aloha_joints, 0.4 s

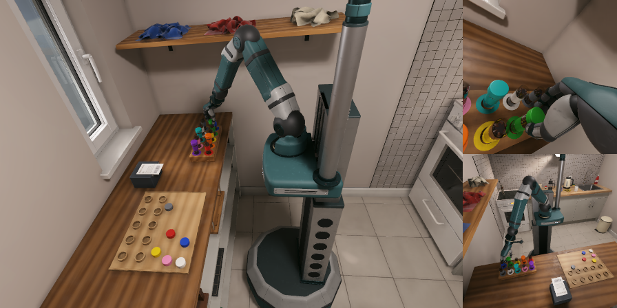R joints 45 33 113 -3 0, 465 -384 132, 0 0 -100, 71 -71 0, 29, tips 15 24 124, 21 68 125, 4 68 125. Torso joints 727. Base. Camera 118 817 870, 16 -76 -62, -99 -13 -10
[0.787, 0.575, 1.977, -0.056, -0.002, 0.31, 0.015, 0.024, 0.124, 0.021, 0.068, 0.125, 0.004, 0.068, 0.125, 0.727, 0.000, 0.000, 0.000]

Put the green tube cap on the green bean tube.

[0.785, 0.600, 1.976, -0.080, -0.001, 0.15, 0.015, 0.031, 0.123, 0.021, 0.064, 0.124, 0.004, 0.066, 0.125, 0.727, 0.000, 0.000, 0.000]
